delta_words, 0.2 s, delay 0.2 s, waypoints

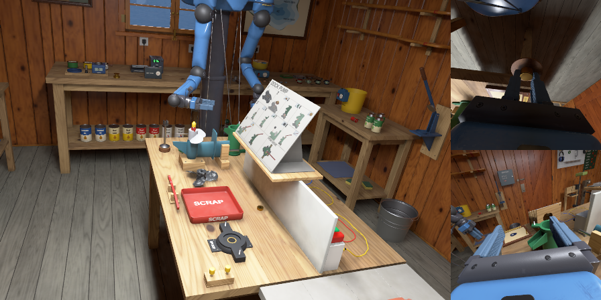R -15 593 1985, 100 0 -6, -6 0 -100, 94. L 312 779 2335, 8 94 -33, 97 0 23, 24. Base. Camera 1623, 4 40 91, 99 -11 0

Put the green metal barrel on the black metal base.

R up 1 away 1 tipaway 0 L right 1 up 1 ccw 1 close 24 B504485518
